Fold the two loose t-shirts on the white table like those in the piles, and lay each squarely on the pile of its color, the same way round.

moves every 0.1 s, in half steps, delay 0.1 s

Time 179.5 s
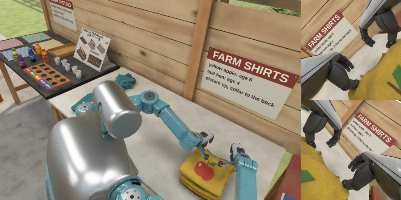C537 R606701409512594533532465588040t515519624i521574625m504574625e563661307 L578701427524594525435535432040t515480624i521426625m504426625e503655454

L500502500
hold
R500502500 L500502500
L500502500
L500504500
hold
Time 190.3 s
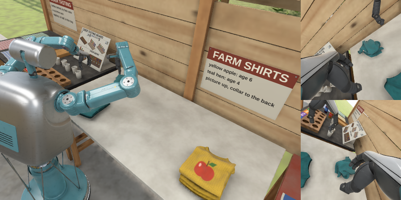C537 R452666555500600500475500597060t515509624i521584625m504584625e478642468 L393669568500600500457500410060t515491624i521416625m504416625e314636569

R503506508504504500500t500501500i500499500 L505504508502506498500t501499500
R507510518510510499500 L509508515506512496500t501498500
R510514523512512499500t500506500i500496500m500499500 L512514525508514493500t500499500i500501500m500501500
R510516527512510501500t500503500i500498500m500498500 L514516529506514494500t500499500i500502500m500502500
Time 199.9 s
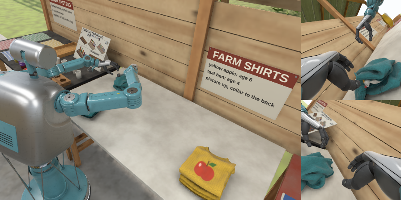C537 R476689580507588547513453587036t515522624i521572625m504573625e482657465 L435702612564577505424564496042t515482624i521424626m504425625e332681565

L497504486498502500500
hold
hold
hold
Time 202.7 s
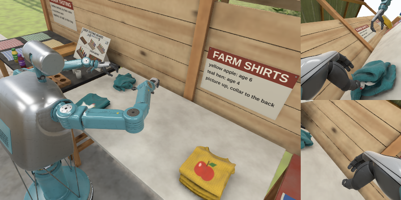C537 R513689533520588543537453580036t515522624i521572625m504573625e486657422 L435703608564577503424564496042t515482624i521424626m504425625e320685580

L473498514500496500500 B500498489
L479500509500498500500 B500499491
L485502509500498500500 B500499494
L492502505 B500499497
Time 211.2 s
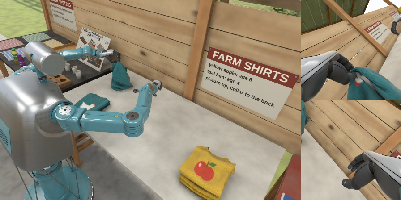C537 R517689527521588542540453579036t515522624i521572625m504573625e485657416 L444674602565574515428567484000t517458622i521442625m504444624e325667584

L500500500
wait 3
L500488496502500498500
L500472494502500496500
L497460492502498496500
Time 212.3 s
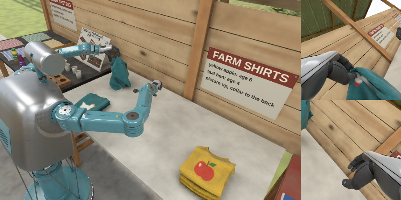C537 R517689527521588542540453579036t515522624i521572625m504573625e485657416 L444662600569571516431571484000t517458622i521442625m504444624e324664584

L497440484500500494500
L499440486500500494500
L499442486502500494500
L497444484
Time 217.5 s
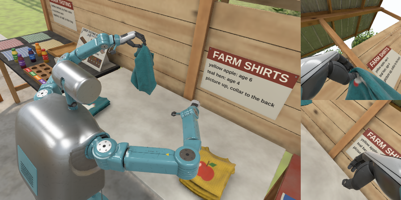C537 R568689478521588542539453579036t515522624i521572625m504573625e537657367 L492614536580558519444582487000t517458622i521442625m504444624e379646533

hold
hold
hold
hold
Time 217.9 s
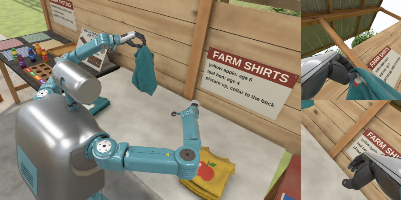C537 R568689478521588542539453579036t515522624i521572625m504573625e537657367 L492614536580558519444582487000t517458622i521442625m504444624e379646533

hold
hold
hold
hold
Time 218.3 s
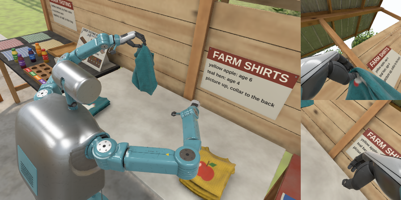C537 R568689478521588542539453579036t515522624i521572625m504573625e537657367 L492614536580558519444582487000t517458622i521442625m504444624e379646533

hold
hold
hold
hold
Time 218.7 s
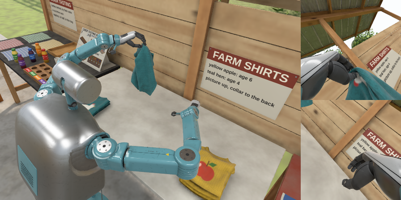C537 R568689478521588542539453579036t515522624i521572625m504573625e537657367 L492614536580558519444582487000t517458622i521442625m504444624e379646533

hold
hold
hold
hold
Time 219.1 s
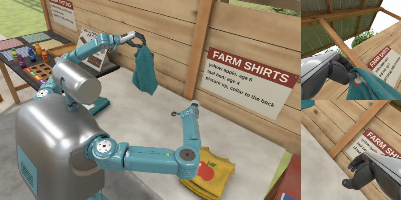C537 R568689478521588542539453579036t515522624i521572625m504573625e537657367 L492614536580558519444582487000t517458622i521442625m504444624e379646533

hold
hold
hold
hold
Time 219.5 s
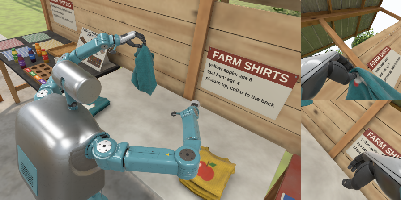C537 R568689478521588542539453579036t515522624i521572625m504573625e537657367 L492614536580558519444582487000t517458622i521442625m504444624e379646533

hold
hold
hold
hold
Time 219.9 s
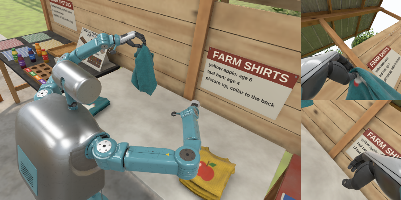C537 R568689478521588542539453579036t515522624i521572625m504573625e537657367 L492614536580558519444582487000t517458622i521442625m504444624e379646533

hold
hold
hold
hold
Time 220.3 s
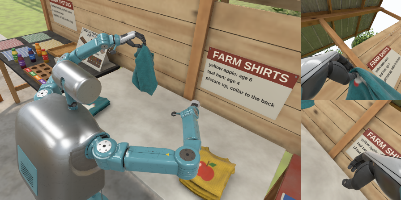C537 R568689478521588542539453579036t515522624i521572625m504573625e537657367 L492614536580558519444582487000t517458622i521442625m504444624e379646533

hold
hold
hold
hold
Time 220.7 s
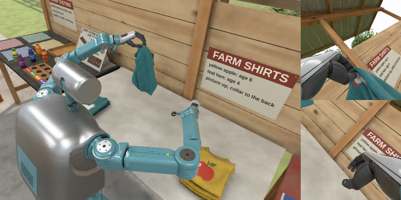C537 R568689478521588542539453579036t515522624i521572625m504573625e537657367 L492614536580558519444582487000t517458622i521442625m504444624e379646533

hold
hold
hold
hold
hold
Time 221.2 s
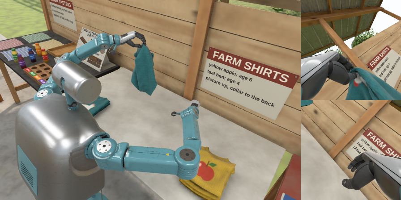C537 R568689478521588542539453579036t515522624i521572625m504573625e537657367 L492614536580558519444582487000t517458622i521442625m504444624e379646533

hold
hold
hold
hold
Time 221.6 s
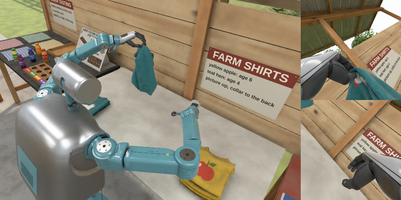C537 R568689478521588542539453579036t515522624i521572625m504573625e537657367 L492614536580558519444582487000t517458622i521442625m504444624e379646533

hold
hold
hold
hold
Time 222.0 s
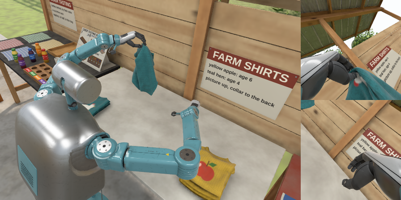C537 R568689478521588542539453579036t515522624i521572625m504573625e537657367 L492614536580558519444582487000t517458622i521442625m504444624e379646533

hold
hold
hold
hold
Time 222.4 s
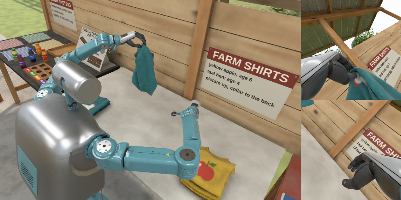C537 R568689478521588542539453579036t515522624i521572625m504573625e537657367 L492614536580558519444582487000t517458622i521442625m504444624e379646533

hold
R494500502505498512500i500501500
R488500505508498524500t500499500
R484500507510498527500
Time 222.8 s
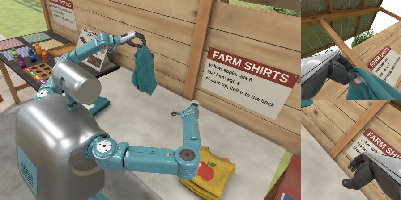C537 R567689478518588543540453579036t515522624i521572625m504573625e537657367 L492614536580558519444582487000t517458622i521442625m504444624e379646533

R479500509510496527500t500499500
R475502510510496527500
R473502512510496527500t500499500i500501500m500501500
R471502512510498527500
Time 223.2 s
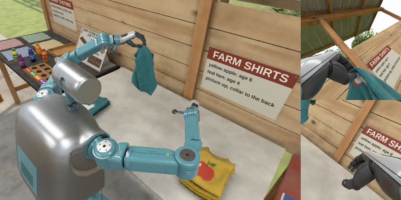C537 R562689480499587550548457576037t515521624i521573625m504573625e537657367 L492614536580558519444582487000t517458622i521442625m504444624e379646533

R467502514510498527500
R463504515510496527500
R463504517510496527500t500499500m500501500
R463504517510496527500
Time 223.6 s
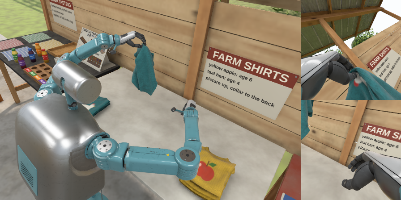C537 R555689483481581555555462575039t515520624i521574625m504574625e537659367 L492614536580558519444582487000t517458622i521442625m504444624e379646533

R461504517510496527500i500501500
R461504515510496527500e500506504
R461502517510496529500
R461502517510498529500
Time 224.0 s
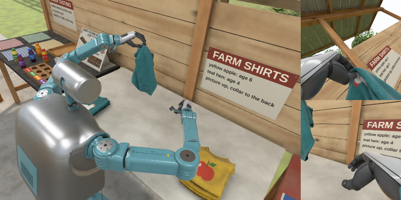C537 R546690487464571560560468574040t515519624i521574625m504575625e537661369 L492614536580558519444582487000t517458622i521442625m504444624e379646533

R463506515510498527500t500499500m500501500
R465504514510496527500
R467506514510496527500i500501500
R469504514510496527500
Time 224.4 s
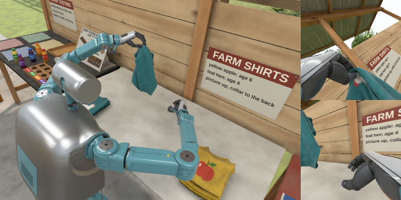C537 R538690490449558564564476573041t515519624i521575625m504575625e538665370 L492614536580558519444582487000t517458622i521442625m504444624e379646533

R471504512510496527500t500499500
R477504510510498527500
R481506509510498527500i500501500m500501500
R484506507510496527500
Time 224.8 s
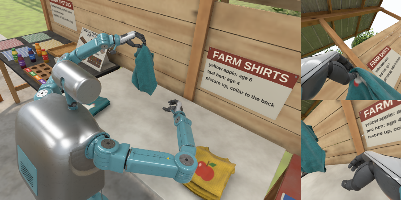C537 R532690493438544565566483573042t515518624i521576625m504576625e537672372 L492614536580558519444582487000t517458622i521442625m504444624e379646533

R488506505510496527500
R494502502507498518500
R498500500
hold
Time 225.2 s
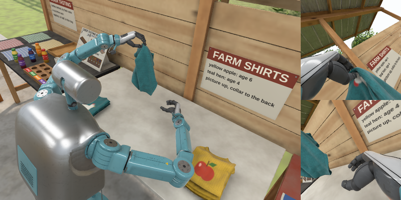C537 R529691494430526566567491574044t515518624i521576625m504576625e535682373 L492614536580558519444582487000t517458622i521442625m504444624e379646533

hold
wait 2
R500500502
R498500502
hold
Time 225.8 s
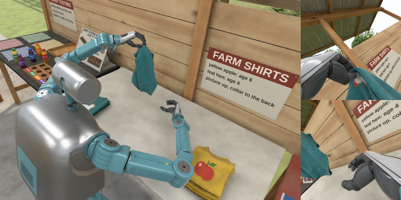C537 R528691494430526567567491574044t515518624i521576625m504576625e535682373 L492614536580558519444582487000t517458622i521442625m504444624e379646533

hold
hold
R495498508502500504500t501499500
R489498517504500506500i500501500m500501500
R484496527507500508500
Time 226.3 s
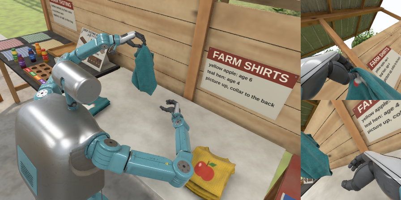C537 R527690496429524567567491574044t515518624i521576625m504576625e535683374 L492614536580558519444582487000t517458622i521442625m504444624e379646533

R482492531507500508500t500499500
R478492536507498508500t500499500
R478494538506498506500t500498500i500501500m500501500
R476496538506500506500t500499500
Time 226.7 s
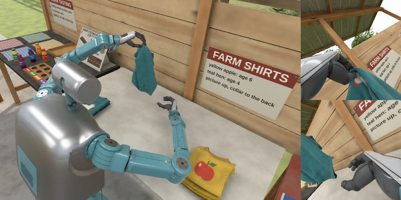C537 R524689501428518567567492574046t515517624i521577625m504577625e534686380 L492614536580558519444582487000t517458622i521442625m504444624e379645533

R476494536507500508500t500499500
R474496534507500508500
R476498532506500506500
R476500528504500504500
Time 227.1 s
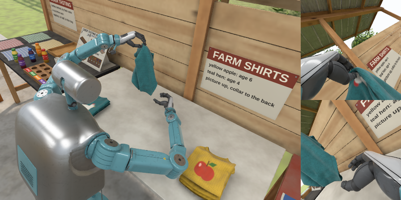C537 R518688510427510567567491574047t515516624i521578625m504578625e532689387 L492614536580558519444582487000t517458622i521442625m504444624e379645533

R474500526
R474500526
R474500528
R474500528
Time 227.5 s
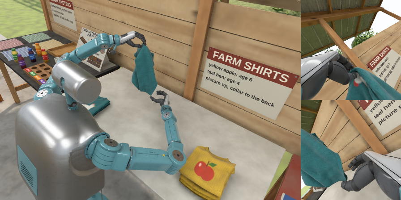C537 R513688515427509567567491574048t515516624i521578625m504578625e531690393 L492614536580558519444582487000t517458622i521442625m504444624e379645533

R476500526m500499500
R477500522i500499500
R481502517
R487500513
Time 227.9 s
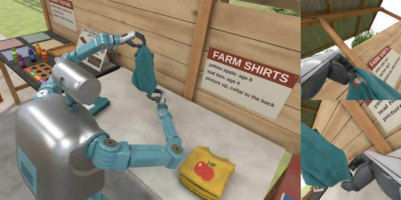C537 R507688521427509567567491574047t515516624i521578625m504577625e531687398 L492614536580558519444582487000t517458622i521442625m504444624e379646533

R491502509
hold
hold
hold
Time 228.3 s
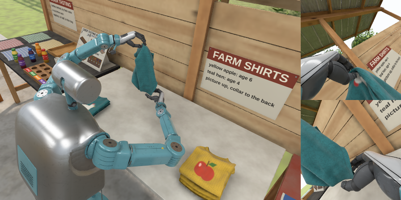C537 R506688522427509567567491574047t515516624i521577625m504577625e530686400 L492614536580558519444582487000t517458622i521442625m504444624e379646533

Rt500501500
Rt500506500i500496500m500498500
Rt500502500i500498500
Rt500504500i500497500
Rt501512498i499492499m500495499
Rt500502500i500498500m500499500
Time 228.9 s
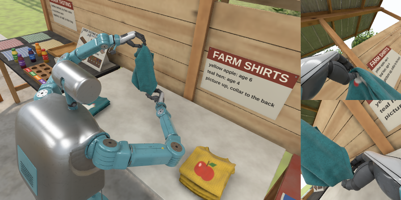C537 R506688522427509567567491574041t515519624i521575625m504575625e530686400 L492614536580558519444582487000t517458622i521442625m504444624e379646533

Rt500506499i500495499m500497500
Rt499497501i500501501m500501501
Rt500503500i500497500m500499500
Rt500499500i500500501m500498500
Rt500502500i500497500m500495500
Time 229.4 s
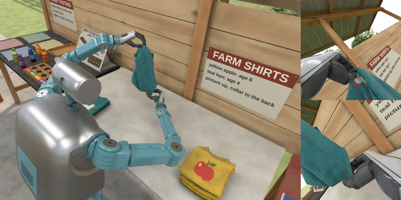C537 R506688522427509567567491574031t515525624i521569625m504573625e530686400 L492614536580558519444582487000t517458622i521442625m504444624e379646533

Rm500495500
Rt500504500i500496499m500499500
Rt501512498i500491498m500497499
Rt500503500i500497500m500495500
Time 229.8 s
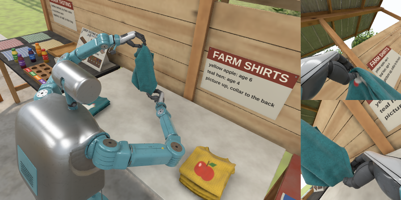C537 R506688522427509567567491574026t515527624i521566625m504568625e530686400 L492614536580558519444582487000t517458622i521442625m504444624e379646533

Rt500501500i500499500m500498500
Rt500506498i500496499m500496499
Rt499499500i500501500m500499500
Rt500503500i500498500m500498500
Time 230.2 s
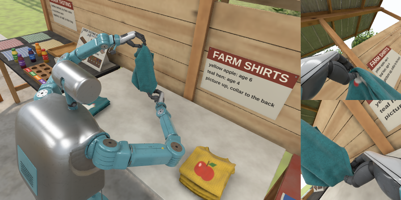C537 R506688522427509567567491574015t516533623i521562625m504565625e530686400 L492614536580558519444582487000t517458622i521442625m504444624e379646533

Rt499496502i500502501m500500501
Rt500499500
Rt501507498i500495499m500497499
Rt500499500i500501500m500499500
Rt500505499i500497499m500498499
Rt501511497i500493498m500496499
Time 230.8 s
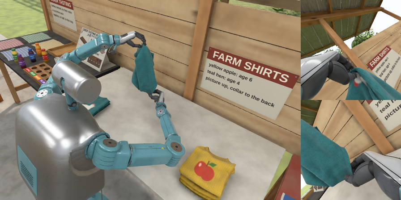C537 R506688522427509567567491574009t516536623i521559624m504562625e530686400 L492614536580558519444582487000t517458622i521442625m504444624e379646533

Rt502517494i499489496m500494498
hold
Rt501510497i499493498
Rt501511496i500492497m500497499
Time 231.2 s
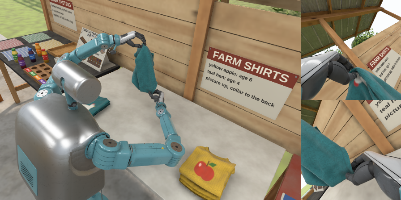C537 R506688522427509567567491574000t516542621i520556624m504557623e530686400 L492614536580558519444582487000t517458622i521442625m504444624e379646533

Ri500491497
Rt501512495i500490496m500496499
hold
hold
Rt501513495i499489496
hold
hold
Rm500496499
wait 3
Rt501514494i499488496
hold
hold
Rm501496498
hold
R504494498498500494500 L498500500
